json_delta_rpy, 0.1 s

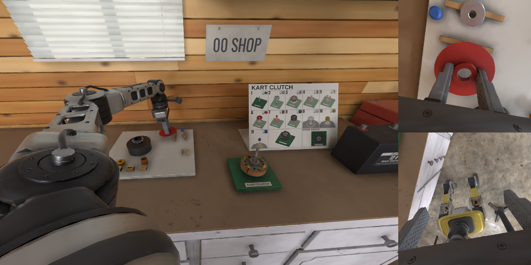R 325 -103 433, 0 0 -100, 0 -100 0, 110. L 380 648 62, 10 -6 -99, -58 -82 -1, 34. Base. Head 50 33. Camera 97 68 449, 54 64 -54, 77 -64 0

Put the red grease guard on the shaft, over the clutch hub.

{"left": {"position": {"x": 0.0, "y": -0.1, "z": 0.6}, "grip": 0.00}}
